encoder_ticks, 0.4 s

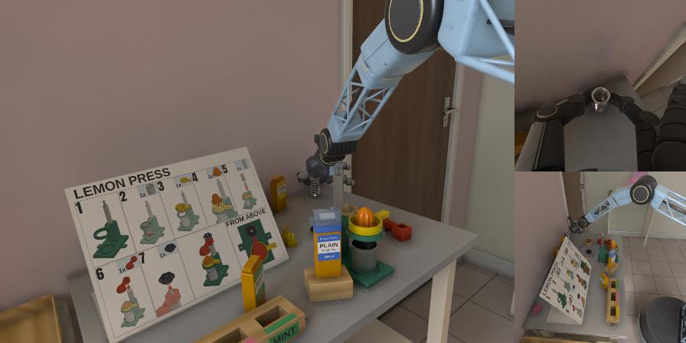R joints 0 66 -4 66 4 0 91, 1113 -50 59, 75 -7 -66, -9 -100 0, 27, tips 0 -26 176, 30 122 159, 0 25 179, -30 122 160. Torso joints 556. Base. Camera 80 383 456, 93 -21 -30, -24 -97 -8
2048,2794,2001,2799,2088,2045,3089,27,0,-26,176,30,122,159,0,25,179,-30,122,160,556,0,0,2048

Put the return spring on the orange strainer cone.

2048,2782,2000,2804,2090,2053,3087,11,0,-15,172,30,112,168,0,6,172,-30,111,168,556,0,0,2048
